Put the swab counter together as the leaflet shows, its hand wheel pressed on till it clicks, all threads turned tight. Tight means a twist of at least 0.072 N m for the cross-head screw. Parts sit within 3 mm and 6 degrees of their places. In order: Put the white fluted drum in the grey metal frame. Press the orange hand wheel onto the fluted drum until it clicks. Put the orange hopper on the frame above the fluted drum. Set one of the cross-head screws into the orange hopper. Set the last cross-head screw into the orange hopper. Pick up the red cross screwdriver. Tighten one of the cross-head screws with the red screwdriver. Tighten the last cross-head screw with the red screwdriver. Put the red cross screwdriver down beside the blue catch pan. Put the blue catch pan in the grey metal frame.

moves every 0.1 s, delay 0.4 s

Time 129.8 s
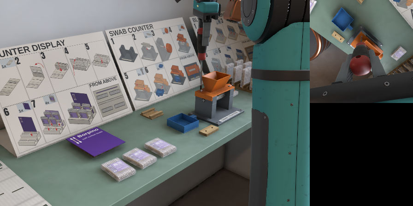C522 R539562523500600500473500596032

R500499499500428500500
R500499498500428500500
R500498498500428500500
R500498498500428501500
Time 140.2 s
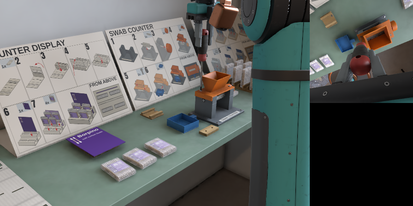C522 R539563523500600500588500547032

R499497498500432500500
R499498498501429500500
R500498498501429500500
R500498498501428500500
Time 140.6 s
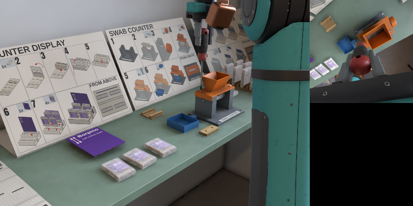C522 R540562523500600500586500552032

R500498499500428500500
R500499499500428500500
R500499499500428500500
R500498498501428500500
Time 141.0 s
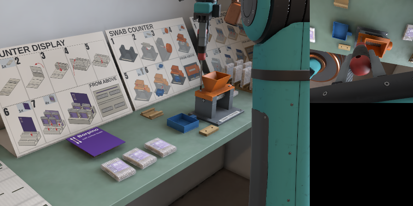C522 R539562523500600500533500594032

R500498498501428500500
R500498498501428500500
R500498498500428500500
R500498498500428500500
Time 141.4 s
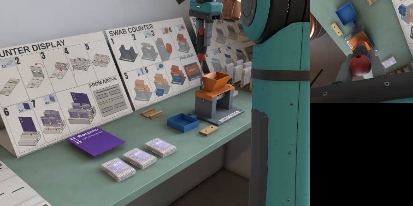C522 R539562523500600499445501584032

R500498498500428500500
R500498499500428500500
R500498499500428500500
R500498499500428500500
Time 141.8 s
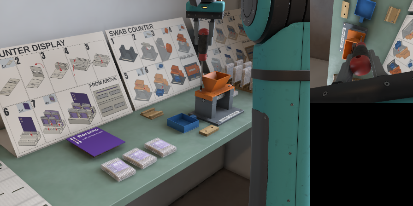C522 R539562523500600500402500518032

R500499498500428501500
R500499498500428500500
R500498499500428500500
R500498499500428500500
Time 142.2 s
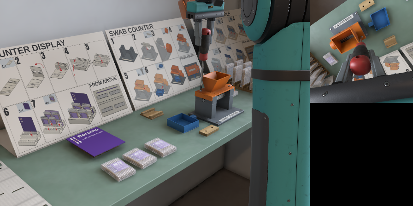C522 R539562523501600500419501441032

R500498499499428500500
R500500499499442500500
R500502499500464500500
R500503498
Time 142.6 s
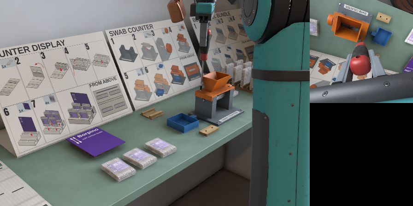C522 R539562523500600501488501401032

R500502498500494500500
hold
hold
hold
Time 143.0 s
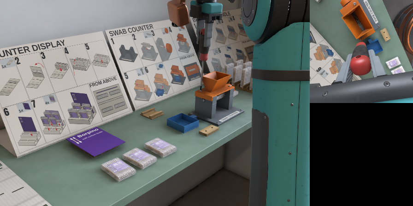C522 R540563523500600500546500411032

R499500499500504500500
R499500499500523500500
R499500499500545500500
R500500498500562500500
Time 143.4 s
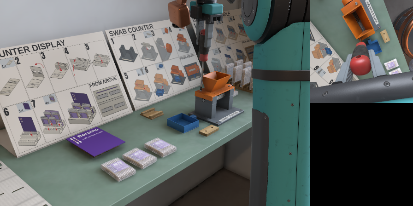C522 R540563523500600500549500413032

R500500498500570500500
R500500498500572500500
R500500498500573500500
R500500498500573500500
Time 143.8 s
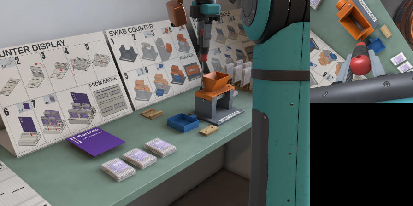C522 R539563523500600500522500402032

R499500498500573500500
R499500498500573500500
R499500499500573500500
R499500499500573500500
